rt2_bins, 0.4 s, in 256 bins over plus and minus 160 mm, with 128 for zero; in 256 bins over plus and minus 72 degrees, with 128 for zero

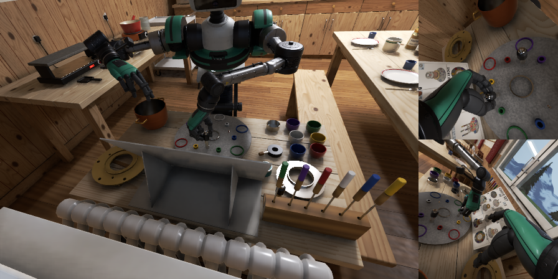R 545 -250 945, 14 21 -97, 55 79 25, 96, tips 15 -12 123, 23 106 124, 6 106 125, -10 40 67, -21 39 60. L 578 -27 786, 1 31 -95, -2 95 31, 20, tips 15 -29 124, 24 -64 125, 6 -64 125, -10 -43 56, -22 -42 51. Base. Camera 1123 77 1261, -73 -12 -67, -10 99 -7

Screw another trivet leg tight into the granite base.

0 128 128 128 128 128 128 0 128 128 128 128 128 128 128 128 128 128 128 128 128 128 128 127 129 127 129 128 45 242 127 129 128 128 128 128 129 127 129 128 128 128 128 128 128 128 128 128
